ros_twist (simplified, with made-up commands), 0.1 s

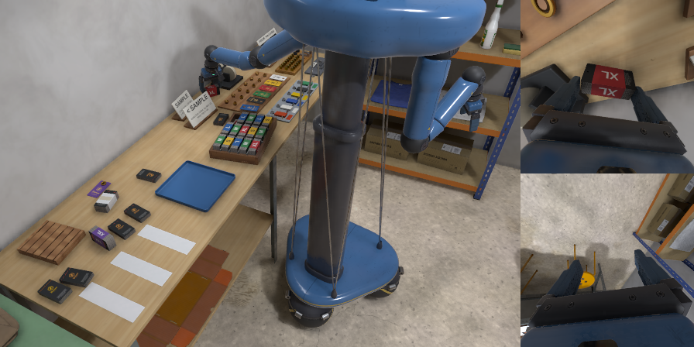R 396 -331 142, 30 -11 -95, 78 60 18, 94. L 164 883 53, 14 30 -95, -91 42 0, 94. Base. Camera -1223 -501 1040, 61 47 -63, 59 -81 -3

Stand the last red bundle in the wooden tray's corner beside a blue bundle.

right_twist: {linear: {x: 0.000, y: 0.000, z: 0.000}, angular: {x: 0.00, y: 0.00, z: 0.00}}
right_gripper: {position: 0.094}
left_twist: {linear: {x: 0.000, y: 0.000, z: 0.000}, angular: {x: 0.00, y: 0.00, z: 0.00}}
left_gripper: {position: 0.081}
cmd_vel: {linear: {x: 0.000, y: 0.000}, angular: {z: 0.00}}
